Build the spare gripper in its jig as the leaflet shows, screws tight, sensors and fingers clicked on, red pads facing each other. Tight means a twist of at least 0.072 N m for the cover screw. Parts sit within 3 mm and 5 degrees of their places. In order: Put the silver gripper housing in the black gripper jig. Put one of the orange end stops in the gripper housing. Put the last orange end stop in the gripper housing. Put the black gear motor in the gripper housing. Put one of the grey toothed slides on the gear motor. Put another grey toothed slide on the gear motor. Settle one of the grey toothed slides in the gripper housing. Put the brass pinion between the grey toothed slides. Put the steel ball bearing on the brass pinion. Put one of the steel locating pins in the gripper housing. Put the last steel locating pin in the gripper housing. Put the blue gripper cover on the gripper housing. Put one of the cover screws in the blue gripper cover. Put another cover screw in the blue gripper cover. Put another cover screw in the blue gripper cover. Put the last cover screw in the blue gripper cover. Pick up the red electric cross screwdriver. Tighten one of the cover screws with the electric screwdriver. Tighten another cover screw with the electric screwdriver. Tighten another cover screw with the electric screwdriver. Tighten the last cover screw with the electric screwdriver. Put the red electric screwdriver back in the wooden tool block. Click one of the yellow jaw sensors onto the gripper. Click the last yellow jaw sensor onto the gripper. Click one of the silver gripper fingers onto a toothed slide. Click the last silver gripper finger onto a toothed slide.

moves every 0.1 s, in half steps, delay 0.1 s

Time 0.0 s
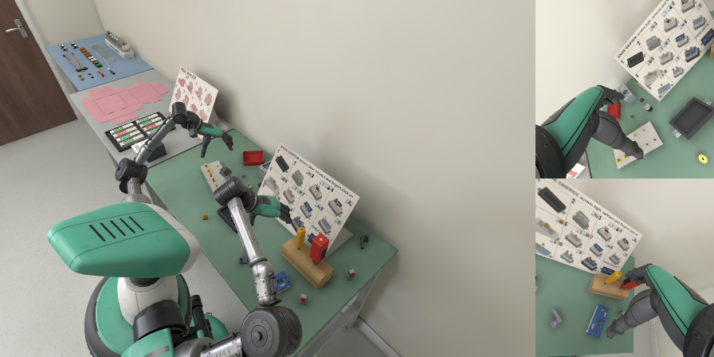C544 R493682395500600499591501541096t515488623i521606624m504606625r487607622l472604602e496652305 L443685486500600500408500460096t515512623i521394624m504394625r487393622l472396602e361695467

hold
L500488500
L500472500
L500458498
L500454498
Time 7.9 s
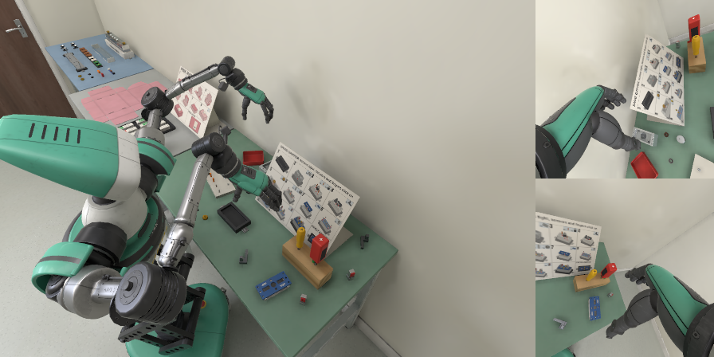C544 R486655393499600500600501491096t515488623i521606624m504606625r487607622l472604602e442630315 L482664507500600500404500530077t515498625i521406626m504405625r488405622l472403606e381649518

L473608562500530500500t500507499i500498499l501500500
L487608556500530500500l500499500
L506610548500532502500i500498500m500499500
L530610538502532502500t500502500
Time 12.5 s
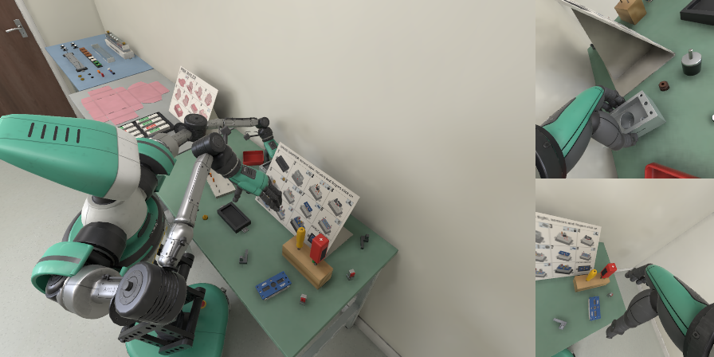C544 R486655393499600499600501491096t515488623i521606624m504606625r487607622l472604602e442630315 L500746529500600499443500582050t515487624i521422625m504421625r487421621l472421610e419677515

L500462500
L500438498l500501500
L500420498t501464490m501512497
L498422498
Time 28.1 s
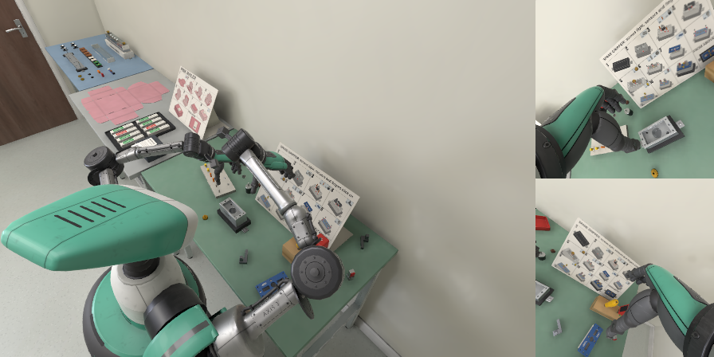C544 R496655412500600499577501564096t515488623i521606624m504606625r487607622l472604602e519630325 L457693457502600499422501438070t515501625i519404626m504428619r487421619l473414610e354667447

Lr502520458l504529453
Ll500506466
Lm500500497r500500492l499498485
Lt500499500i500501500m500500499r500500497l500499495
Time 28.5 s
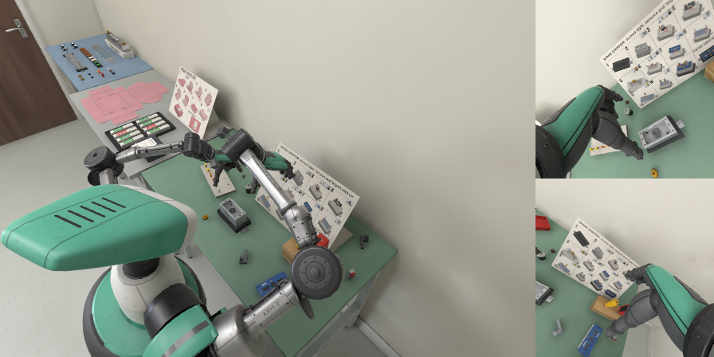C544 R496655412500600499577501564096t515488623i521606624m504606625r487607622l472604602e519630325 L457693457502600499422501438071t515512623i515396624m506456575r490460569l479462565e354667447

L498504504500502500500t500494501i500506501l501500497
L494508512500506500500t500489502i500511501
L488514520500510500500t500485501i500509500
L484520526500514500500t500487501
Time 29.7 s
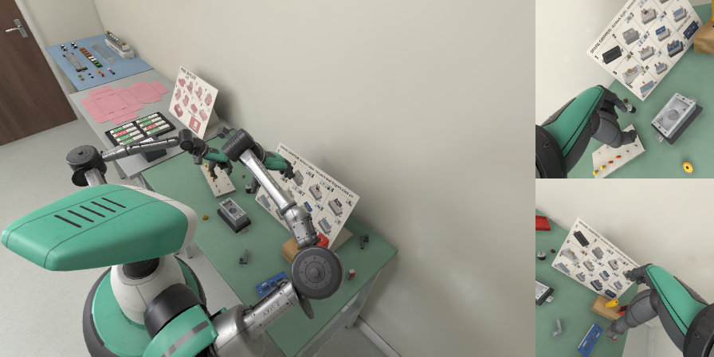C544 R496655412500600499577501564096t515488623i521606624m504606625r487607622l472604602e519630325 L447708476501600499405501468022t515480625i516429626m506457574r490460566l479461560e344660441

L472542550502530502500t500496499i500505499
L471540552502530502500t501485496i502516495m500500498r500499498l500499498
L471540552500528500500t500499499i500502499m500500499r500499500l500499500
L473540552500528500500t501490497i502509497m500500499r500500499l500500499
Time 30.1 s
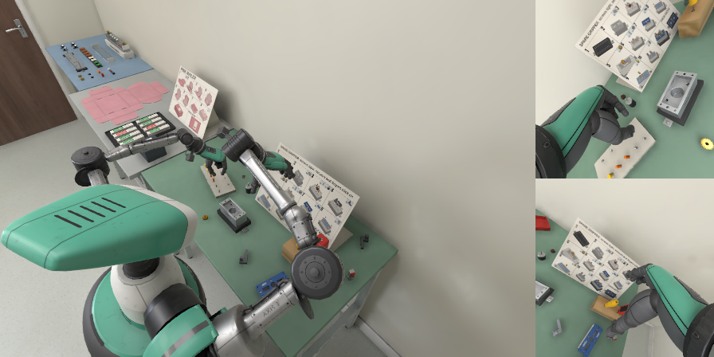C544 R496655412500600499577501564096t515488623i521606624m504606625r487607622l472604602e519630325 L441718489501600499400501492001t516467623i516445623m506456573r490460565l479461559e348664443

L472542550502528502500t500504502i499492503m500500501r500500501l500501501
L472540548502528502500t500498500i500502500m500500501
L474536546502526502500t501490497i501509497m500500497r500500497l501500498
L476534544502524500500t499502501i499496501m500500501r500500501l501500500
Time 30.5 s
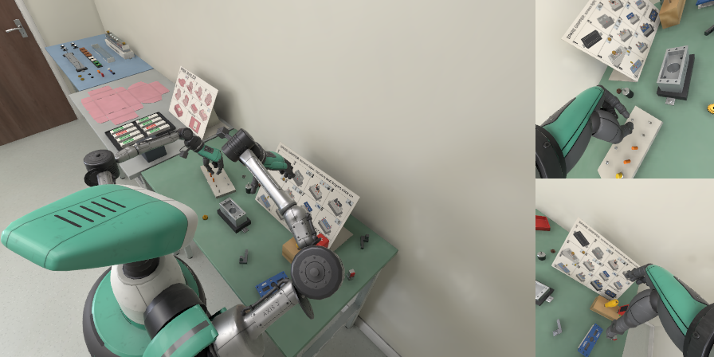C544 R496655412500600499577501564096t515488623i521606624m504606625r487607622l472604602e519630325 L435727500501600499401501512001t516466623i516443624m506456574r490460566l478461559e355671447

L476532542500522500500m500500501r500500501
L478528536500520502500e544520520
L484526530502518502500e540518514
L488524524502514502500e536518512
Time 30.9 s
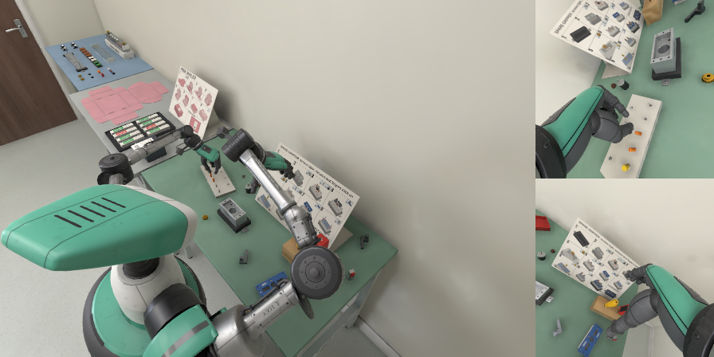C544 R496655412500600499577501564096t515488623i521606624m504606625r487607622l472604602e519630325 L430733509501600499404501528005t515468624i515439626m506456574r490460566l479461559e364677451

L490528516500510502500
L494524510
L496520504502502500500
L498516502
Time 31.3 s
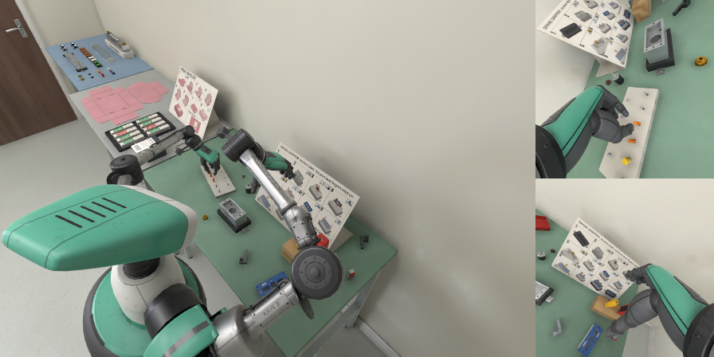C544 R496655412500600499577501564096t515488623i521606624m504606625r487607622l472604602e519630325 L429738512500600499406500534006t515468625i515438626m506456574r490460566l479461559e368679452

L500510500
hold
hold
hold
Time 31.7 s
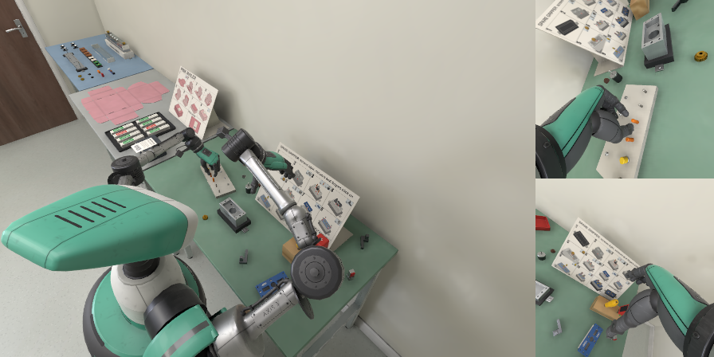C544 R496655412500600499577501564096t515488623i521606624m504606625r487607622l472604602e519630325 L429741512500600500406500534006t515468625i515438626m506456574r490460566l479461559e368680452

L500502498
L502506498
L504510498
L506510498
L504510500
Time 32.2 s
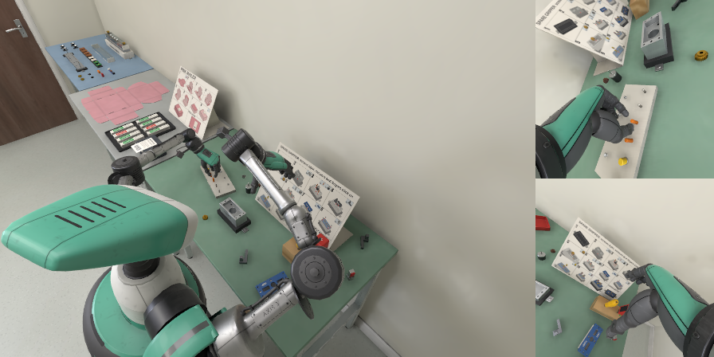C544 R496655412500600499577501564096t515488623i521606624m504606625r487607622l472604602e519630325 L429742512500600500406500534006t515468625i515438626m506456574r490460566l479461559e369681452

L500510500
L500508500
L500508500
L500508500
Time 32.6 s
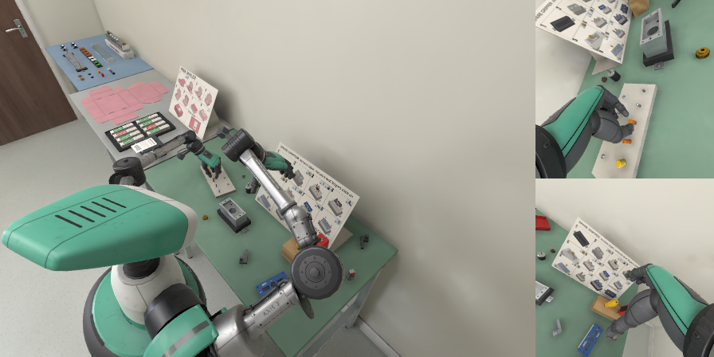C544 R496655412500600499577501564096t515488623i521606624m504606625r487607622l472604602e519630325 L429744512500600500406500534006t515468625i515438626m506456574r490460566l479461559e369682452

L500510498
L500510498
L500508500
L500508500
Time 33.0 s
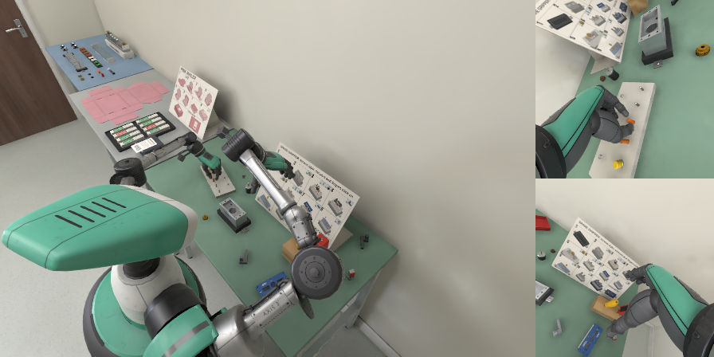C544 R496655412500600499577501564096t515488623i521606624m504606625r487607622l472604602e519630325 L429747512500600500406500534006t515468625i515438626m506456574r490460566l479461559e370683452

L500508500
L500508500
L500508500
L500510500
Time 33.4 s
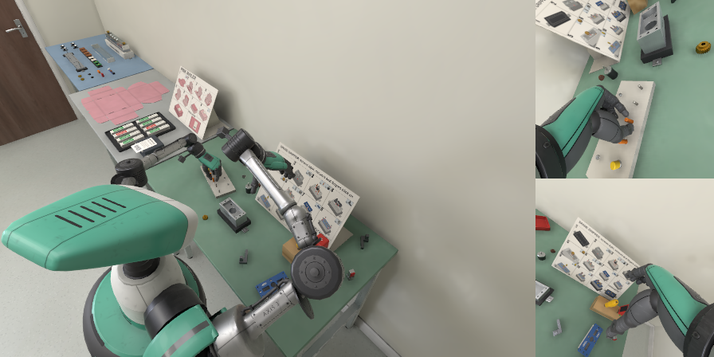C544 R496655412500600499577501564096t515488623i521606624m504606625r487607622l472604602e519630325 L430749512500600500406500534006t515468625i515438626m506456574r490460566l479461559e371683452

L500510500
L500508498
L500498500
L498498500i500498500
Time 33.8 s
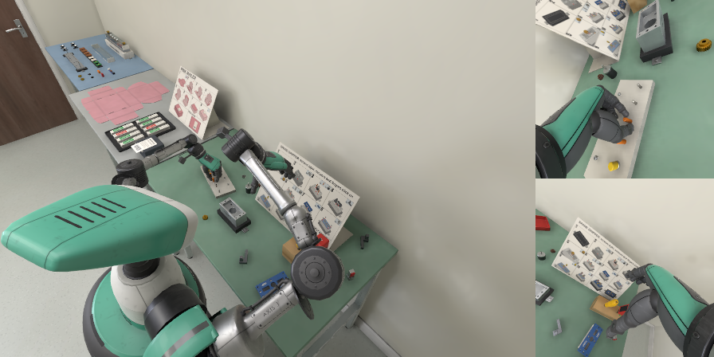C544 R496655412500600499577501564096t515488623i521606624m504606625r487607622l472604602e519630325 L430750512501600500406501534006t515468625i515439625m506456574r490460566l479461559e371684452

hold
hold
hold
hold
L500490500
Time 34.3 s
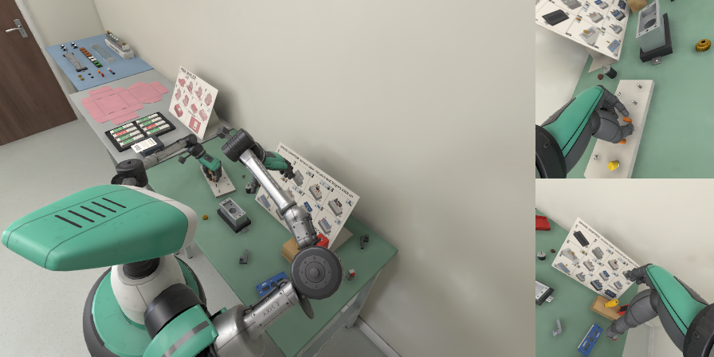C544 R496655412500600499577501564096t515488623i521606624m504606625r487607622l472604602e519630325 L429750512500600500406500534007t515469625i516437625m506456574r490460566l479461559e371684452

L500480500t500496500i500503500
L500484500t500494500i500505500
L498492498
Lt500495500i500505500
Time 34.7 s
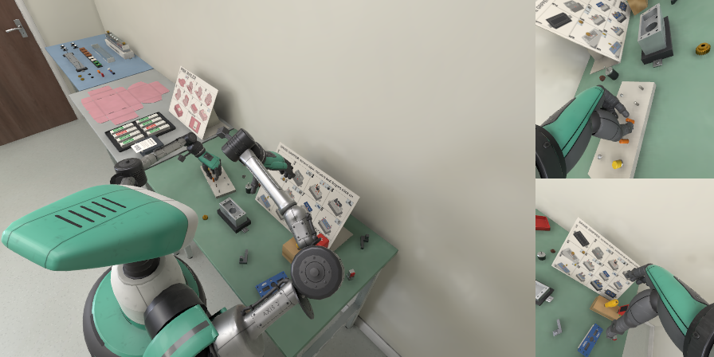C544 R496655412500600499577501564096t515488623i521606624m504606625r487607622l472604602e519630325 L429747512500600500406500534000t515464625i516441626m506456574r490460566l479461559e370683452

L500500500t500495500i500505500
Lt500498499i500502499
Lt501495498i501506498m500500498r500500499l500500499
Lt501493497i501506497m500500497r500500497l500500497
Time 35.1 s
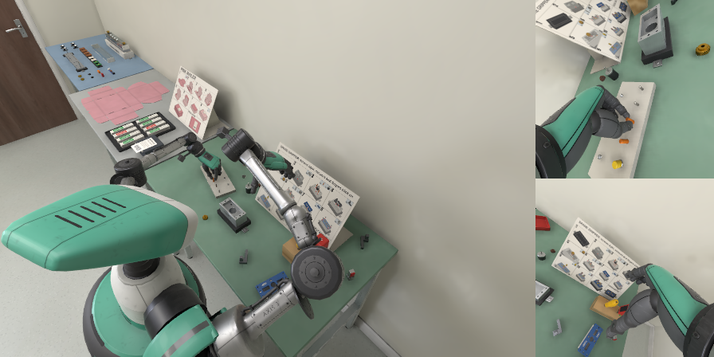C544 R496655412500600499577501564096t515488623i521606624m504606625r487607622l472604602e519630325 L429747512500600500406500534000t515463625i516443626m506456574r490460566l479461559e370683452

Li501507498m500500497
Lm500500497r500500497
Lm500500497r500500497l501499497
Lm500500497
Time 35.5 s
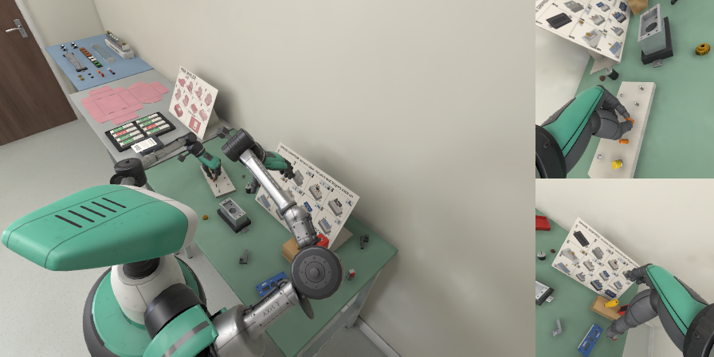C544 R496655412500600499577501564096t515488623i521606624m504606625r487607622l472604602e519630325 L429747512500600500406500534000t515462624i516443626m506456570r490460562l479461556e370683452

Lm500500497r500500497
L500496500
L500478500m500500497r500499498l500499499
L502458496500502500500
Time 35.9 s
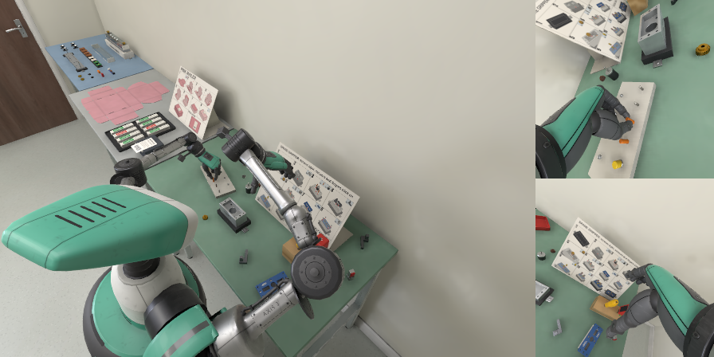C544 R496655412500600499577501564096t515488623i521606624m504606625r487607622l472604602e519630325 L429745512500600500406500534000t515462624i516443626m507456567r490460559l479460554e369682452

L510442478500504500500
L522434458498506500500
L531434436498508500500
L541438418500510500500
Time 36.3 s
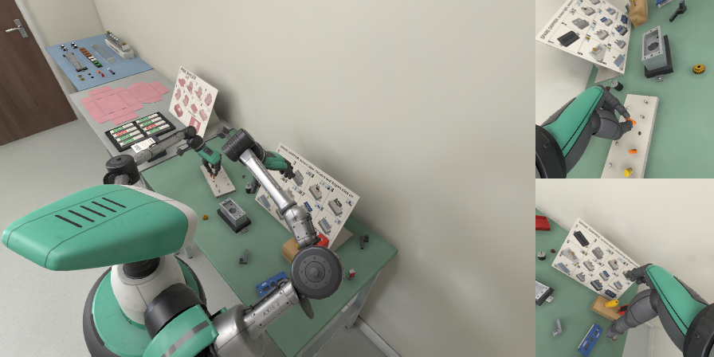C544 R496655412500600499577501564096t515488623i521606624m504606625r487607622l472604602e519630325 L433732503500600500408500538000t515462624i516443626m507456565r490459559l479459553e362677450

L547452406500512498500
L549464400498512498500
L551480395498512498500
L551492395498512498500
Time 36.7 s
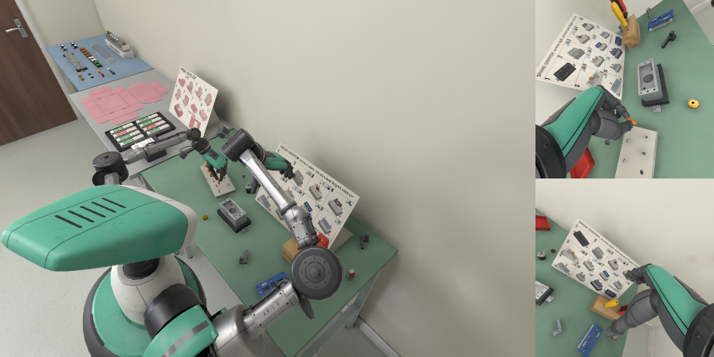C544 R496655412500600499577501564096t515488623i521606624m504606625r487607622l472604602e519630325 L443724482500600501411500546000t515462624i516443626m507456565r490459559l479459553e356672448

L551498395498512498500
L551500397498512498500
L547500406498512500500
L541500418498510500500e516504508
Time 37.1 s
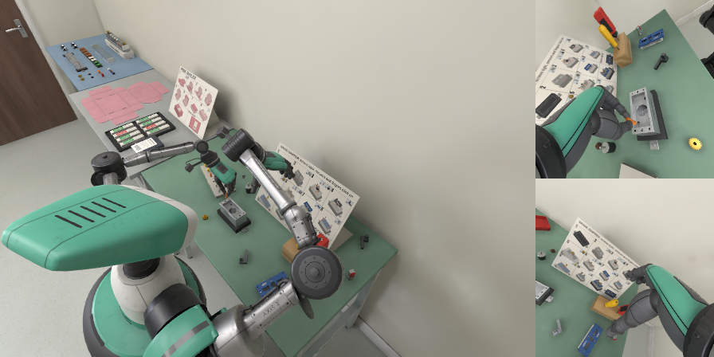C544 R496655412500600499577501564096t515488623i521606624m504606625r487607622l472604602e519630325 L454724460500600500416500554000t515462624i516443626m507456565r490459559l479459553e357673448

L533502432500508498500e512504506
L525506446500506498500
L516516466
L508522486
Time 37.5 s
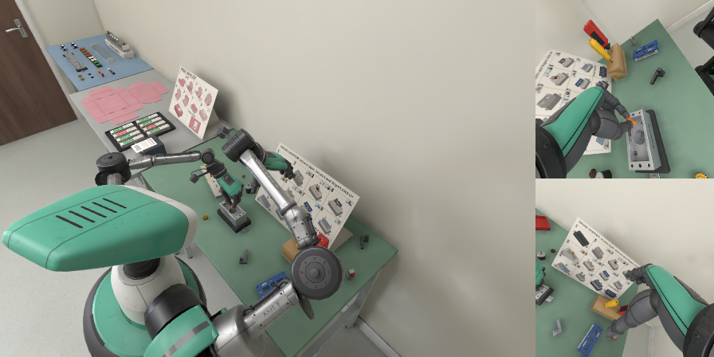C544 R496655412500600499577501564096t515488623i521606624m504606625r487607622l472604602e519630325 L459725449501600500418501558000t515462624i516443626m507456565r490459559l479459553e359674449

L500518498
hold
hold
hold
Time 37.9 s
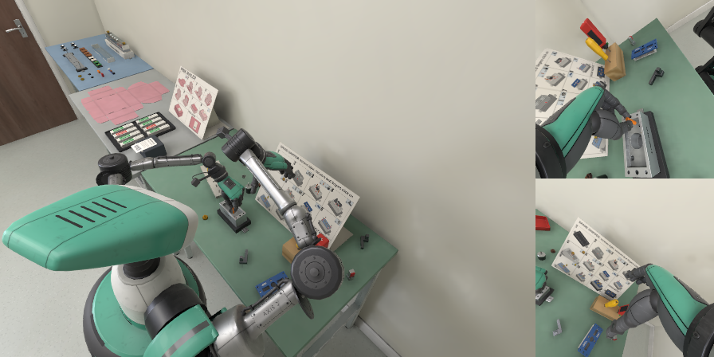C544 R496655412500600499577501564096t515488623i521606624m504606625r487607622l472604602e519630325 L460728448501600500418501558000t515462624i516443626m507456565r490459559l479459553e359675449

L498508500496500496500
L496518502494500492500
L496522504494500492500
L496520502496500494500
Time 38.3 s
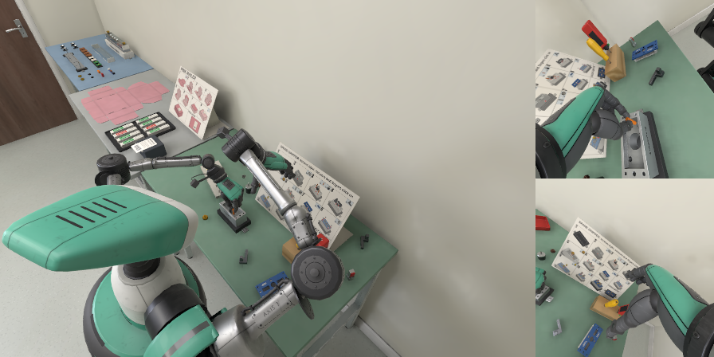C544 R496655412500600499577501564096t515488623i521606624m504606625r487607622l472604602e519630325 L459731448504600497418505558000t515462624i516443626m507456565r490459559l479459553e358675449

L498516500496500496500
L500512500
hold
L500502500
